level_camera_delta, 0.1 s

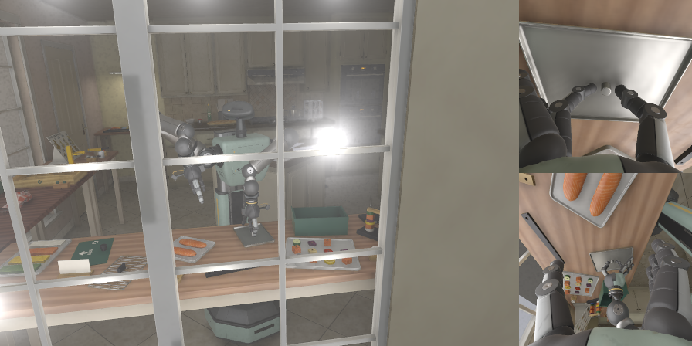R -290 529 1516, 22 97 5, -24 0 97, 126, tips 0 -75 145, 23 74 147, 0 74 147, -23 74 147. L -56 761 1597, 0 100 0, 32 0 -95, 27, tips 0 23 145, 23 -103 129, 0 -21 147, -23 -98 133. Base. Camera 784, -1 28 96, 100 3 0

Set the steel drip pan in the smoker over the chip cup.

R500500500 L500500500500500500490t500496500i500500500m500504500r500496496
